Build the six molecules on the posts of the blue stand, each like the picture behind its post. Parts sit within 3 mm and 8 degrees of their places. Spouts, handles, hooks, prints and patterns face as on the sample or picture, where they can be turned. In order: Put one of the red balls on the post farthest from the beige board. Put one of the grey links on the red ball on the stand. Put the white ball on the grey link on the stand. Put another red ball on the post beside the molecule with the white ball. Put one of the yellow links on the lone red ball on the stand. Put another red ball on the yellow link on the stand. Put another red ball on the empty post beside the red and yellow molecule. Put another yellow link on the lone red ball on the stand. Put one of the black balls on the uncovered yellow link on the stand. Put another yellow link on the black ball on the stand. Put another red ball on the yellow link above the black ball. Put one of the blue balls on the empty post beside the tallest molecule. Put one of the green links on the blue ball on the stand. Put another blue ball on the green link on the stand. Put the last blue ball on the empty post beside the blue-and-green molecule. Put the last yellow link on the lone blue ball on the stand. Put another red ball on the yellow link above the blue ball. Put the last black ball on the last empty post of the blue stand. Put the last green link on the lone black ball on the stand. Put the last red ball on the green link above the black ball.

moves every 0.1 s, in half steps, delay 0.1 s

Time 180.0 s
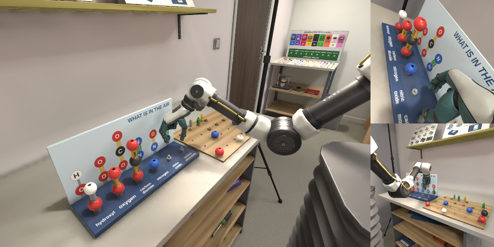C528 R487601421500600500400500496042t514518624i524575625m507575626r490540566l478539560e574580385

R565498597500530500500
R560502598500532500500
R557504601502532499500
R553506604502534499500
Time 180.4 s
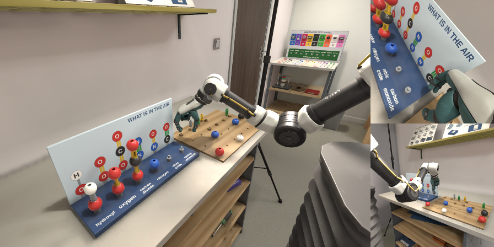C528 R499602440499600500401499517042t514518624i524575625m507575626r490540566l479539560e586582398

R548506605500536500500
R544508606500536500500
R540508607500534500500
R534510607502530499500
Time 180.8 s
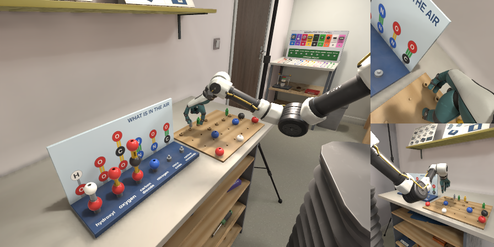C528 R507603459500600499407500537042t514518624i524575625m507575626r490540566l479539560e594578409

R528508606503526500500
R522508599503520500500
R515506587501512502500
R508506569500506500500
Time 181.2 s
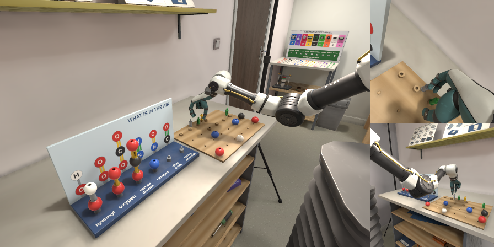C528 R513606482500600500416500554042t514518624i524575625m507575626r490540566l479539560e594572417

R501504548
R499504530
R497500513
hold
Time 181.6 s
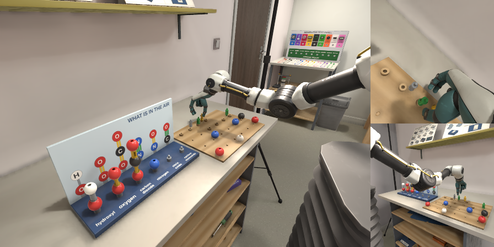C528 R513608491500600499416501555042t514518624i524575625m507575626r490540566l479539560e588566420

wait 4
R502496496
hold
hold
R503506497
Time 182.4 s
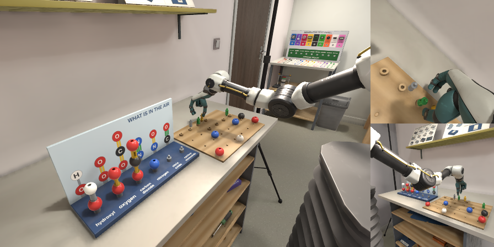C528 R513608491500600500416500555042t514518624i524575625m507575626r490540566l479539560e588565420

R503518497
R503530497
R502534496
R502532496
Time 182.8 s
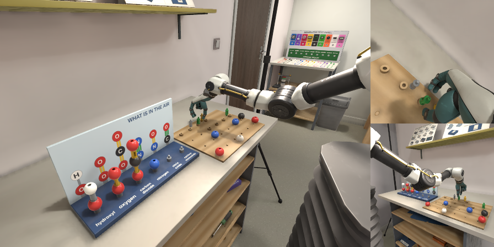C528 R513613492500600499416500555042t514518624i524575625m507575626r490540566l479539560e588566420

R502526496
R503516497
R500508497
hold
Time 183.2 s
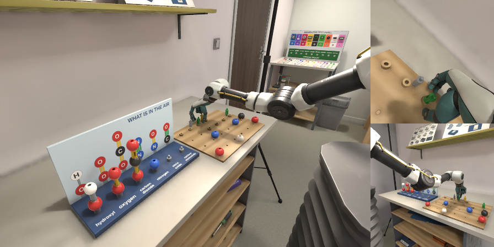C528 R513618491500600499416500555042t514518624i524575625m507575626r490540566l479539560e587566418

hold
R503496497
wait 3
Rt501506500i500494500m500493500
Rt501512500i500488500m500487500
Rt500512500i499488500m500487500
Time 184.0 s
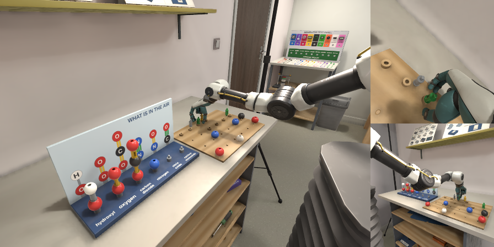C528 R513619492500600500416500555040t515519625i524574625m507574626r490540566l479539560e586566418

Rt500512500i499488500m500489500
Rt500504500i500494500
Rt500504500i500496500m500498500
Rt501507498i499497499m499495498r500500499l500500499
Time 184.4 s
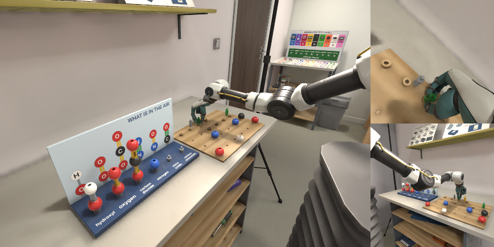C528 R513619492500600500416500555014t515532625i524561626m507561626r490540566l479539560e586566418

R502496496t501515495i499494497m499492496r500500497l500500497
R502494496t502518493i498492496m499490495
R502484496t501515494i499492497m500492496r500500497
R502472496t501517494i498491497m500491496r500500497l501501498
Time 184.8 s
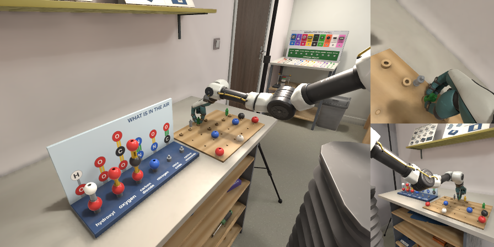C528 R513619491500600500416500555011t515533624i524560625m506559625r490540564l479539557e586566418

R501460489t501518493m500490495l501501498
R501454479r500500497l501501498
R497454456503498500500r500500497l500500498
R493458433500492500500i499490497l500500498
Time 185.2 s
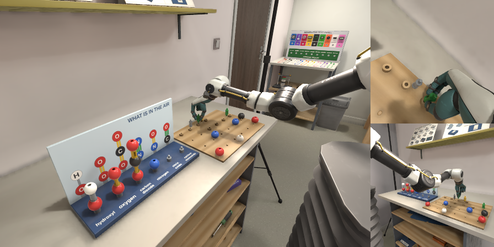C528 R513613490500600500416500555011t515533624i523560625m507559625r490540561l479540555e589567419

R485464406500486500500r500501497l500500498
R479468393500482500500l500501498
R472478385500480500500i498491497
R468482386500478500500
